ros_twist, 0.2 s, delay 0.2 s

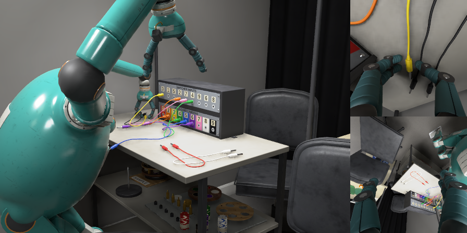R 280 -403 392, 25 25 -94, -83 55 -7, 126, tips 0 -75 146, 12 74 147, -12 74 147. L 455 657 18, 3 8 -100, -93 36 0, 26, tips 0 22 145, 12 -21 147, -12 -21 146. Base. Camera -17 -1315 490, 30 92 -23, 95 -31 0

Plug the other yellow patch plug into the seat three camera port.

right_twist: {linear: {x: 0.000, y: 0.000, z: 0.000}, angular: {x: 0.00, y: 0.00, z: 0.00}}
right_gripper: {position: 0.126}
right_thumb: {thumb_x: 0.000, thumb_y: 0.000, thumb_z: 0.000}
right_index: {index_x: 0.000, index_y: 0.000, index_z: 0.000}
right_middle: {middle_x: 0.000, middle_y: 0.000, middle_z: 0.000}
left_twist: {linear: {x: 0.000, y: 0.000, z: 0.000}, angular: {x: 0.00, y: 0.00, z: 0.00}}
left_gripper: {position: 0.014}
left_thumb: {thumb_x: 0.000, thumb_y: -0.014, thumb_z: 0.000}
left_index: {index_x: 0.000, index_y: 0.008, index_z: 0.000}
left_middle: {middle_x: 0.000, middle_y: 0.012, middle_z: 0.000}
cmd_vel: {linear: {x: 0.000, y: 0.000}, angular: {z: 0.00}}
